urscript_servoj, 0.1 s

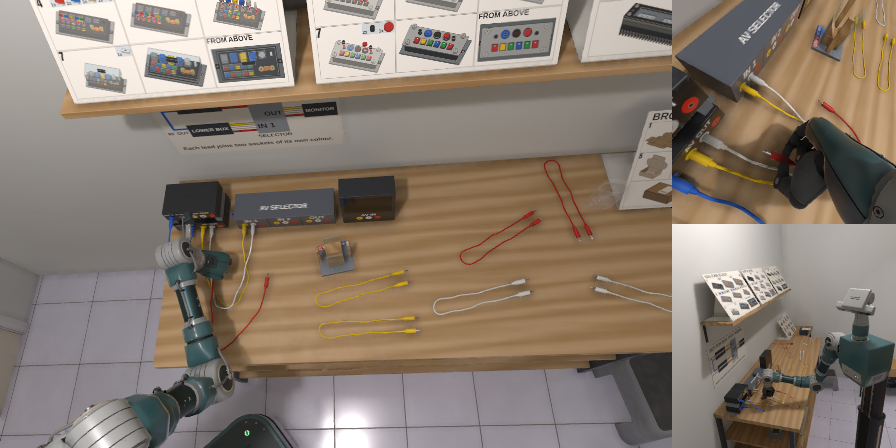R joints 8 16 23 93 -4 -101 110, 444 -440 40, 41 19 -89, -58 -70 -41, 0, tips 17 35 106, 19 56 107, 6 45 63, -10 42 56, -22 42 51. Torso joints 852. Base. Camera -218 -510 1276, 37 -20 -91, -65 -76 -10
servoj([0.1428, 0.2849, 0.4018, 1.6183, -0.0612, -1.7626, 1.9127])
rq_move(255)
set_thumb([0.017, 0.035, 0.106])
set_index([0.019, 0.056, 0.107])
set_middle([0.006, 0.045, 0.063])
set_ring([-0.010, 0.042, 0.056])
set_little([-0.022, 0.042, 0.051])
set_torso([0.852])
set_base([0.000, 0.000, 0.0000])

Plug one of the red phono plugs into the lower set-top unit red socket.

servoj([0.1465, 0.2829, 0.4018, 1.6128, -0.0562, -1.7543, 1.9090])
rq_move(254)
set_thumb([0.018, 0.041, 0.102])
set_index([0.020, 0.050, 0.104])
set_ring([-0.011, 0.043, 0.056])
set_little([-0.021, 0.041, 0.052])
